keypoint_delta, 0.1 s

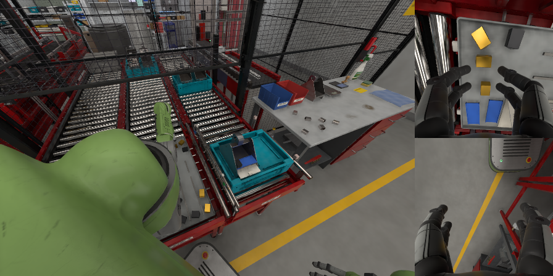R 434 676 -45, 0 100 0, -73 0 68, 126, tips 18 -74 147, 18 74 147, -18 74 147, -18 -74 147. L -251 695 650, 0 100 0, 44 0 -90, 48, tips 18 32 146, 18 -31 147, -18 -32 147, -18 32 147. Base. Head 43 46. Camera 774, 0 72 70, 100 0 0

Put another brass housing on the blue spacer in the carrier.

R500500500 L500510501498501505502501497t500500500i500500500m500501501r500500500 B500500500
